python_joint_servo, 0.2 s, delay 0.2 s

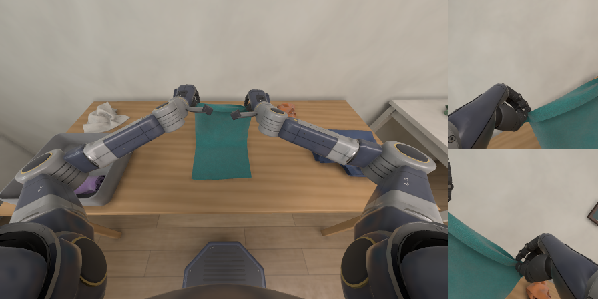R joints 38 76 -90 98 8 -57 81, 650 -104 1035, 58 10 -81, 81 -1 58, 0, tips 18 41 124, 25 56 126, 3 52 125, -13 47 121, -28 49 109. L joints 40 73 -83 99 11 -58 72, 648 118 1056, 58 -10 -81, -81 -1 -58, 0, tips 14 -49 121, 24 -55 126, 4 -56 126, -13 -48 121, -28 -51 109. Torso joints 571. Base. Head 0 52. Camera 111 0 1426, 62 0 -79, 0 -100 0
right.servo_j([0.668, 1.335, -1.564, 1.704, 0.147, -0.994, 1.419])
right.gripper.move(0.000)
right.move_thumb(0.018, 0.041, 0.124)
right.move_index(0.025, 0.056, 0.126)
right.move_middle(0.003, 0.052, 0.125)
right.move_ring(-0.013, 0.047, 0.121)
right.move_little(-0.028, 0.049, 0.109)
left.servo_j([0.699, 1.279, -1.447, 1.731, 0.191, -1.013, 1.263])
left.gripper.move(0.000)
left.move_thumb(0.014, -0.049, 0.121)
left.move_index(0.024, -0.055, 0.126)
left.move_middle(0.004, -0.056, 0.126)
left.move_ring(-0.013, -0.048, 0.121)
left.move_little(-0.028, -0.051, 0.109)
torso.move(0.571)
base.move(0.000, 0.000, 0.000)
head.move(-0.002, 0.902)

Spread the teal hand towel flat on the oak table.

right.servo_j([0.671, 1.332, -1.565, 1.704, 0.142, -0.993, 1.419])
right.move_thumb(0.019, 0.066, 0.111)
right.move_index(0.020, 0.038, 0.118)
right.move_middle(0.004, 0.044, 0.121)
left.servo_j([0.701, 1.278, -1.446, 1.731, 0.190, -1.011, 1.263])
left.move_thumb(0.019, -0.066, 0.112)
left.move_index(0.020, -0.039, 0.119)
left.move_middle(0.005, -0.047, 0.121)
head.move(0.000, 0.902)
